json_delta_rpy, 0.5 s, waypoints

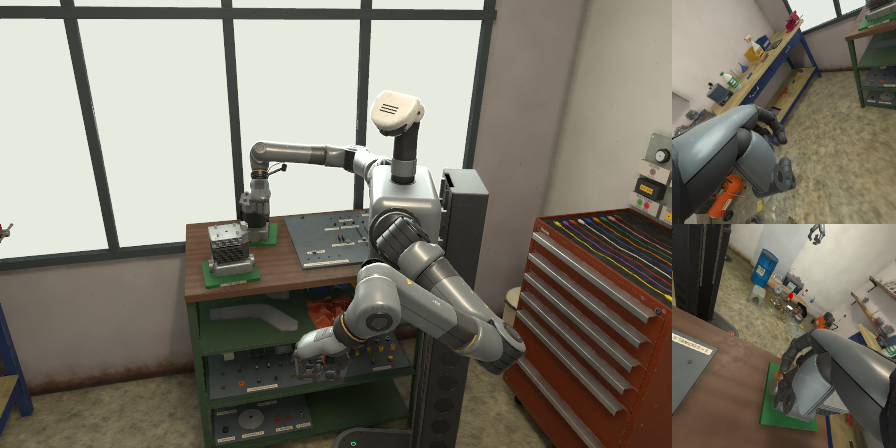R 502 -410 189, -1 -1 -100, -11 99 -1, 3, tips 17 32 107, 25 58 109, 6 45 65, -13 42 58. L 220 510 284, 0 0 -100, -98 19 0, 10, tips 18 -28 107, 26 -65 109, 6 -44 75, -13 -40 67. Camera 156 1247 957, 5 -90 -43, -100 -6 2

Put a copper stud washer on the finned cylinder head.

{"right": {"position": {"x": 99.3, "y": 55.3, "z": 4.7}, "rotation": {"roll": -0.1, "pitch": -0.2, "yaw": -4.6}, "grip": 0.00, "thumb": {"thumb_x": 0.2, "thumb_y": 3.3, "thumb_z": -1.1}, "index": {"index_x": 0.1, "index_y": -3.4, "index_z": -1.6}, "middle": {"middle_x": 0.0, "middle_y": 0.2, "middle_z": 0.5}, "ring": {"ring_x": 0.1, "ring_y": 0.0, "ring_z": -0.1}}, "left": {"position": {"x": -0.2, "y": 0.3, "z": -0.2}, "rotation": {"roll": 0.0, "pitch": 0.0, "yaw": 0.1}, "thumb": {"thumb_x": 0.0, "thumb_y": 0.2, "thumb_z": 0.1}, "index": {"index_x": -0.2, "index_y": -0.1, "index_z": -0.4}, "middle": {"middle_x": 0.0, "middle_y": 0.0, "middle_z": -0.4}, "ring": {"ring_x": 0.0, "ring_y": 0.0, "ring_z": 0.1}}}
